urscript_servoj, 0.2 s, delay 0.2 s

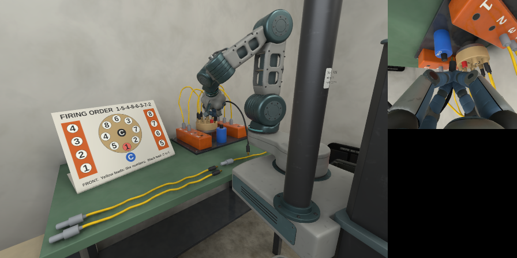R joints -1 -79 -10 142 70 46 27, 484 71 191, 60 -41 -69, 79 13 60, 0, tips 0 -7 158, 8 0 160, 0 12 158, -12 0 158. Torso joints 577. Base. Camera -284 476 355, 90 -33 -27, -36 -93 -5
servoj([-0.0175, -1.3818, -0.1734, 2.4760, 1.2270, 0.7975, 0.4685])
rq_move(255)
set_thumb([0.000, -0.007, 0.158])
set_index([0.008, 0.000, 0.160])
set_middle([0.000, 0.012, 0.158])
set_ring([-0.012, 0.000, 0.158])
set_torso([0.577])
set_base([0.000, 0.000, 0.0000])

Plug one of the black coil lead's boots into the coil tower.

servoj([0.2727, -1.4723, -0.1633, 2.4521, 1.1042, 0.6769, 0.3004])
set_thumb([0.000, 0.030, 0.128])
set_index([-0.044, 0.000, 0.107])
set_middle([0.000, -0.038, 0.111])
set_ring([0.038, 0.000, 0.112])
set_base([0.000, 0.000, -0.0001])
